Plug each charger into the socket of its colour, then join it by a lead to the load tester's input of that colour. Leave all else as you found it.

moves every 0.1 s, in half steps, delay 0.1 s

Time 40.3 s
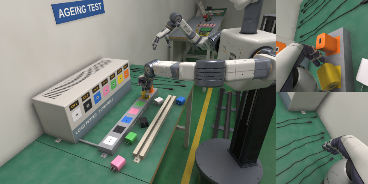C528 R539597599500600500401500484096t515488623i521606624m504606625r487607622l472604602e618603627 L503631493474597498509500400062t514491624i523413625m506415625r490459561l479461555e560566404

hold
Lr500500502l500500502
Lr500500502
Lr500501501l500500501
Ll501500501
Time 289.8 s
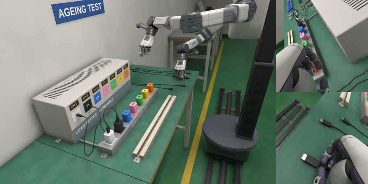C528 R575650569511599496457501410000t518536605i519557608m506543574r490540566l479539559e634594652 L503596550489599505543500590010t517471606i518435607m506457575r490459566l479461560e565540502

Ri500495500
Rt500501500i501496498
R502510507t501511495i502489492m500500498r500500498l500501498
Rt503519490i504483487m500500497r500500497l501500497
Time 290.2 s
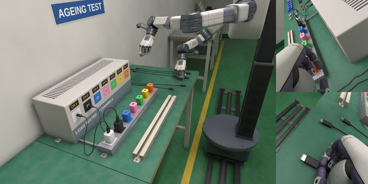C528 R575650569511599496457501410000t518536605i519552608m506543574r490540566l479539559e634594652 L503596550489599505543500590010t517471606i518435607m506457575r490459566l479461560e565540502

Rt503520488i504481485m500500497
Rt503520487i504480485m500500497r500500497l501500497
Rt503520487m500500497r500500497
Rm500500497l500500498
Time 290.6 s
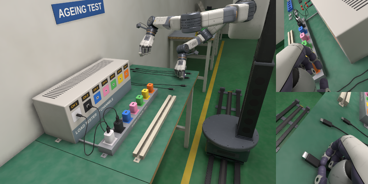C528 R575650570511599495457500410000t518538605i519553607m507543570r490540562l479539556e635594653 L503596551489599505543500590010t517471606i518435607m506457575r490459566l479461560e565540502

Rt503521486m500500497r500500497l500500498
hold
Ri505479484m500500497r500501497l500501498
R500504503
R500496503
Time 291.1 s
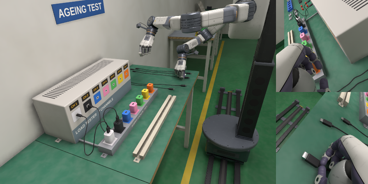C528 R575650570511599495457500410000t518538605i519552608m507543566r491540559l479540553e635595653 L503596551489599505543500590010t517471606i518435607m506457575r490459566l479461560e565540502

R502482501m500501498r499501498l500501499 L503508512
R503466500500502500500t503520487i505480485 L513520535
R515454491500506500500t502517490i504483488m500501498l500501498 L525534563500502500500
R536452480500514500500t502512493i503487491m500501498r500501498 L533546584
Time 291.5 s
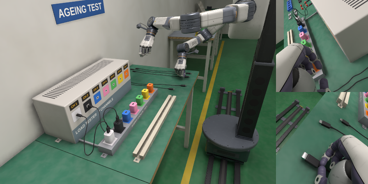C528 R575647570511599495457500410000t518538606i519552608m507544564r490541557l479541552e634594654 L504597553489599505543500590010t517471606i518435607m506457575r490459566l479461560e564540504

R554456466500522500500t501511494i502488492l500501499 L537552592500504500500
R566458458500526500500r500502499 L538556598e486528576
R570460456500528500500t502514492i503487490 L539554596500504500500e489528583
R570460456500528500500t502516490i503485488m500500501 L538556598e493530586
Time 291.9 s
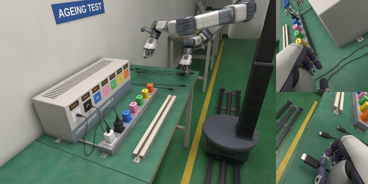C528 R584638564510599494446500416000t517537606i520552609m507545562r490542555l478542550e637596656 L510607570489599506545500590010t517471606i518435607m506457575r490459566l479461560e561546516

R565464459498526499500t502518489i503483487r500500501 L537560592e499536586
R557468463498522499500t503520487i504481485 L533568584500502500500e506540581
R538478474500516500500t504522485i505479483 L525578568500504500500e511544567
R520488485i505480483 L519588550e514546557
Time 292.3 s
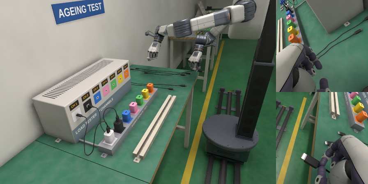C528 R597631556509599491432500427000t517537606i519552609m507545563r490543556l478542550e642601652 L517619588489599505546500589010t517471606i518435607m506457575r490459566l479461560e561553533

R505498497t503517489i504483487m500500499r500501499 L511586529
Rt502513493i503487491m500501498l500500499 L505574514
Rt502512494i503488492m500500499 L502552504
Rl501500500 L502526501
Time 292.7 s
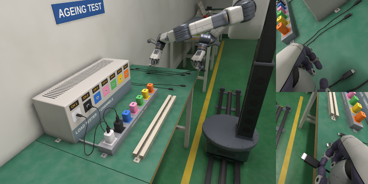C528 R599630555508599491430500429000t517537606i519552609m507545562r490544555l478542550e643602651 L520635595489599505547500588010t517471606i518435607m506457575r490459566l479461560e564561542

Rm500500501l500500501
hold
hold
L489522507500496500500
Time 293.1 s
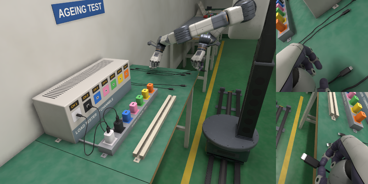C528 R599630555509599491430500429000t517537607i519552609m507545562r490544555l478542550e643602651 L520638596489599506547500588010t517471606i518435607m506457575r490459566l479461560e564563543

L479542514500492500500
L478556518501490498500
L482552514500492500500
L489542507500496500500
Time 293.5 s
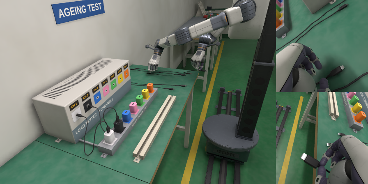C528 R599630555509599491430500429000t517537607i519552609m507545562r490544555l478542551e643602651 L517646598490599505543500590010t517471606i518435607m506457575r490459566l479461560e567567549

L496530502
L500516500
hold
Lt500499500i500502500m500500499r500500499
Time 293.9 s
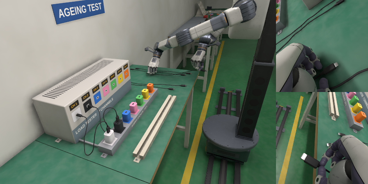C528 R599630555508599491430500429000t517537607i519552609m507545562r490544555l478542551e643602651 L516650599489599505542500591009t517471606i518435607m506457575r490459566l479461560e570570554

Lt500495498i500505498m500500497r500500497l500500498
Lt500492497i501508496
Lt501486495i502513494m500500497r500500497l501500497
Lt502480491i503517491m500500497r500500497
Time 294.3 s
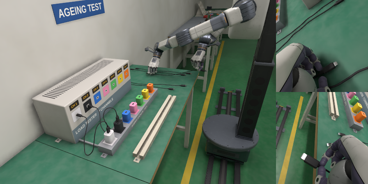C528 R599630555509599491430500429000t517537607i519552609m507545562r490544555l478542551e643602651 L516651599489599505542500591002t518467604i519441605m507457572r490459564l479461558e570570554

Lt503482492i503514493m500500497r500500497l501499497
Lt503484491i503513493m500500497r500500497
Lt503483490i503515491m500500497r500500497l500500498
Li503517490m500500497l500500498
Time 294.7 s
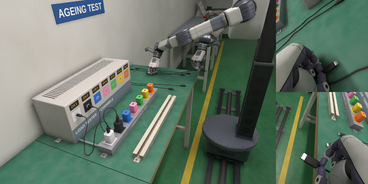C528 R599630555509599491430500429000t517537607i519552609m507545562r490544555l478542551e643602651 L516651599489599505542500591000t518460604i519445605m507457568r490459560l479460555e570570554

Lt503483489i504517490m500500497r500499497l500500498
Lt503482488i504518489m500500497l500499498
R497492508502500501500 L498500499
R494478521505498507500 L498492499
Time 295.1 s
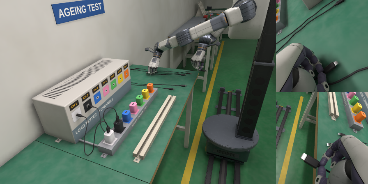C528 R599630555508599491430500429000t517537607i519552609m507545562r490544555l478542551e643602651 L516651599489599505542500591000t518460604i519445606m507457564r490459557l479460552e570570554

R492460539509494512500 L498476499t502481487i504519487m500499499r499499499l500499499e489480491
R491444551513492515500 L500458500t502482488i504518488
R489434560515492517500 L500434500t502485491i503514491m500499498r500499498l500499499
R489430563516492518500 L502414501t501489494i502511494m500499498r500499498l500499498
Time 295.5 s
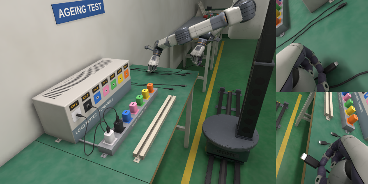C528 R597621563500600498432499426000t517537607i519552609m507545562r490544555l478542551e640599655 L516645599489599505542500591000t518460605i519446607m507456563r490458556l478458551e568567552

R488432564516492518500t502514492i503486490r499500501l501500500 L502396507500504500500t501490495i502510495l500499499
R488432564516492518500t503516490i504484488 L509390515500510500500t501489494i502511494m500499500e477442477
R488432567515490520500t503518488i504483486 L516386525500518500500t502487492i503513492r500499500l500500501e479438481
R489430565517490521500t502514491i503486489r500500499 L520384533498526499500t502484490i503515490m500500501e483436486
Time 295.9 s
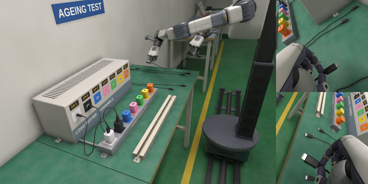C528 R594608576488599508437498423000t517537607i519552609m507545562r490544556l478542551e636591664 L517625600489599506546500589000t518461606i519446608m507455562r490457555l478457550e564559547

R491434564516492518500t502513493i503487491r500500499 L523386538498528499500t503482488i504517488r500500501e488442493
R489436560515492517500t502512494i503488492 L522388540500530500500t503483489e490442497
R489444553513492515500 L520400536500526500500t502487492i503513492m500500499r499500500l500500499e493448502
R491456544511494511500t502512493 L517418531500522500500t501490494i502510494e496458502
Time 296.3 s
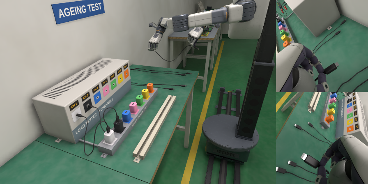C528 R592595588474595517442499419000t517537607i519552609m507545562r490544555l478542551e633581674 L521603608490599507562500579000t518460606i519446608m507455562r490457556l478458551e561546545

R493470528507498508500 L512446520500514500500l501500500e498472506
L505476509t501489494m500500501
R499498502502500501500 L500494503500502500500
hold
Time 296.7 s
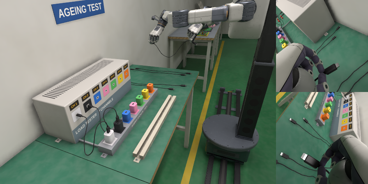C528 R591589593469593520443499418000t517537607i519552609m507545562r490544555l478542551e633576678 L523593611491599508568501573000t518461606i520446608m507455562r489457555l478458550e560540545

R500500500
hold
B500501500
B500505502
B500511504
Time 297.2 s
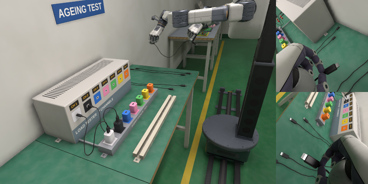C528 R591589593469593521443500418000t517537607i519552609m507545562r490544555l478542551e633576678 L523594611491599508568501573000t518460606i520446608m507455562r489457556l478458551e560540545

B500519507
B500528509
B500536512
B500543515
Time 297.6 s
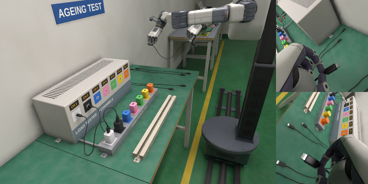C528 R586589583469593520445499416000t517537607i519552609m507545562r490544555l478542551e628576670 L518594599490599508566501575000t518460606i520446608m507455562r489457556l478458551e558540536

B501549517
B502554518
B502559520
B503563522
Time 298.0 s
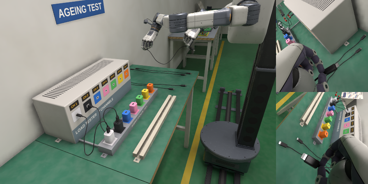C528 R576589558468593518450500414000t517537607i519552609m507545562r490544555l478542551e614576649 L508594571490599507562501578000t518460606i520446608m507455562r489457556l478458551e551540511

B505567523
B507569524
B508571525
B509570524
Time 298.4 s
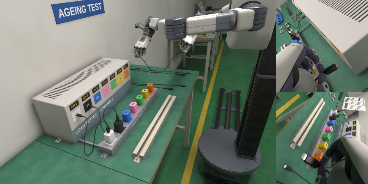C528 R563589524467593516456500410000t517537607i519552609m507545562r490544555l478542551e595576618 L494594532490599507557500582000t518460606i520446608m507455562r489457556l478458551e541540476

B510570524
B511567523
B512565523
B512562522
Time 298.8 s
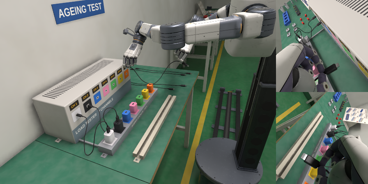C528 R551589490466593514462500407000t517537607i519552609m507545562r490544555l478542551e576576586 L481594493489599506551500586000t518460606i520446608m507455562r489457556l478458551e532540440

L500500500 B512556520
B512551518
B512546516
B511540514
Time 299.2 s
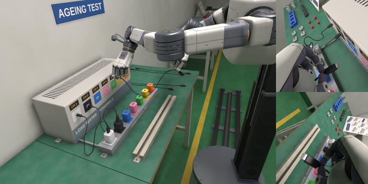C528 R541590462465593512468500405000t517537607i519552609m507545562r490544555l478542551e560576558 L471594460489599506546500589000t518460606i520446608m507455562r489457556l478458551e525540410

B509532512
B507525509
B505517506
B503509503
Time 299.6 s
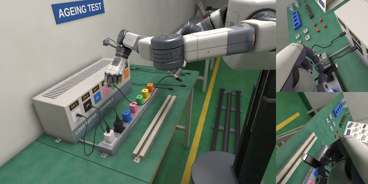C528 R535590446465593511471500404000t517537607i519552609m507545562r490544555l478542551e550576541 L465594442489599505543500590000t518460606i520446608m507455562r489457556l478458551e521540392

hold
hold
hold
hold
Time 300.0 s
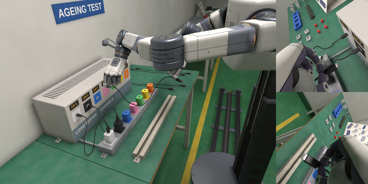C528 R535589445465593510471500404000t517537607i519552609m507545562r490544555l478542551e549576539 L465594442489599505542500591000t518460606i520446608m507455562r489457556l478458551e521540389

hold
hold
hold
hold
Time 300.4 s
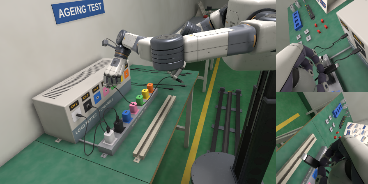C528 R535590445465593510471500404000t517537607i519552609m507545562r490544555l478542551e549576539 L465594441489599505542500591000t518460606i520446608m507455562r489457556l478458551e521540390

hold
R490504497503500510500 L498508503
R478510496507500521500 L495514506502500501500
R467516494509500530500 L495522509
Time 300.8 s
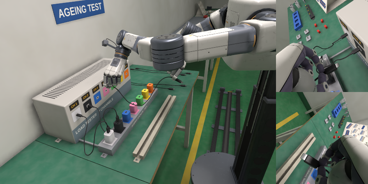C528 R533590445461591511471500404000t517537607i519552609m507545562r490544555l478542551e549576539 L465594442489599505542500591000t518460606i520446608m507455562r489457556l478458551e521540390

R462518493512500537500 L494524511500500503500
R458520492512500540500 L493530512500500503500
R458520492512500543500 L490532515502500504500
R457522494511500541500 L490536515502500504500
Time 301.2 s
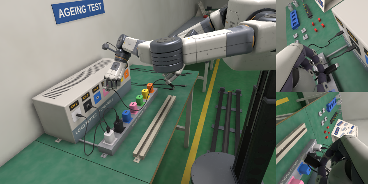C528 R525593444440578518471500404000t517537607i519552609m507545562r490544555l478542551e548576537 L463600444487599506542500591000t518460606i520446608m507455562r489457556l478458551e520543392

R455522493511500541500 L489538517502500504500
R455524493512500540500 L490538515502500504500
R455522493514500541500 L490536515502500504500
R455522493514500541500 L490534513
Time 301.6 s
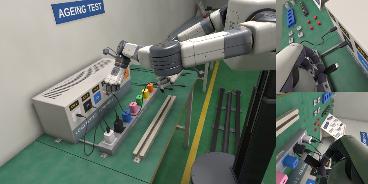C528 R515597443421557524471500404000t517537607i519552609m507545562r490544555l478542551e548577536 L461607447484599507542500591000t518460606i520446608m507455562r489457556l478458551e521547396

R455522493512498540500e499502492 L493532509502500501500
R454524494512498540500e499502489 L494530508502500501500
R452526496512500540500e500506487 L495530506
R450540499510500539500e504512488 L495528503
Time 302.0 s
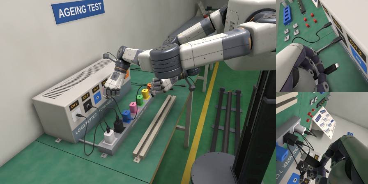C528 R506600441409532527471500404000t517537607i519552609m507545562r490544555l478542551e548577533 L460613449484598508542500591000t518460606i520446608m507455562r489457556l478458551e521551399

R448554502508500535500 L495524503
R454562507507500523500t502513492i503487490 L496520502
R465556508t502512493i503488491 L498516503
R481536508 L499510502
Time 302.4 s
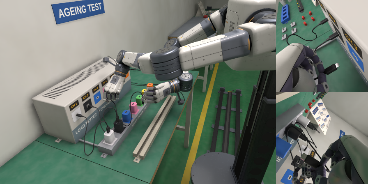C528 R496610442405511529471500404000t517537607i519552609m507545562r490544555l478542551e549581531 L459618450483598508542500591000t518460606i520446608m507455562r489457556l478458551e521554401

hold
hold
hold
hold
hold
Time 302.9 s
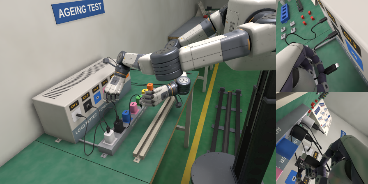C528 R495613443405511529471500404000t517537607i519552609m507545562r490544555l478542551e550582531 L458619450483598508542500591000t518460606i520446608m507455562r489457556l478458551e521554401

hold
hold
L500498500
Le498490499
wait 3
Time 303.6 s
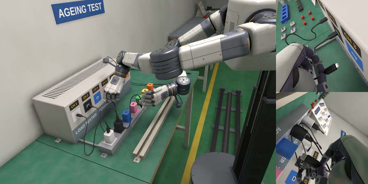C528 R495613443405511529471500404000t517537607i519552609m507545562r490544555l478542551e550582531 L458618450483598508542500591000t518460606i520446608m507455562r489457556l478458551e521553401

L491502505492498501500
L480502510482494501500
L475504513473490499500
L472504513473488499500
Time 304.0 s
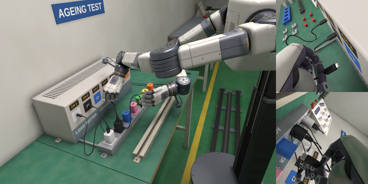C528 R495613442405511529471500404000t517537607i519552609m507545562r490544555l478542551e550582531 L457619450483598502541505591000t518460606i520446608m507455562r489457556l478458551e521553406

L475502513480492500500t501488493i501512492
L480500510490496500500t502486492i502514491
L488498503i502513491
Lt502489494i502511493
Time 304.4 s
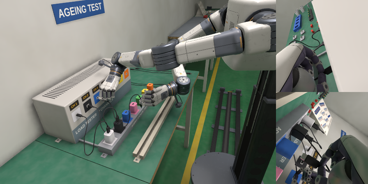C528 R495613443405511529471500404000t517537607i519552609m507545562r490544555l478542551e550582531 L452619452484598488536517592000t517460606i519446608m507455562r489457556l478458551e524555423

L499500502499500502500
hold
hold
hold
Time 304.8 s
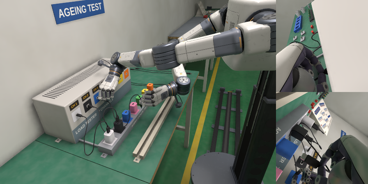C528 R495613443405511529471500404000t517537607i519552609m507545562r490544555l478542551e550582531 L451619452484598487536518592000t517460606i519446608m507455562r489457556l478458551e524555425

L498496499507504495500
L498492499513508493500
L497490498516508492500
L500492497513508493500
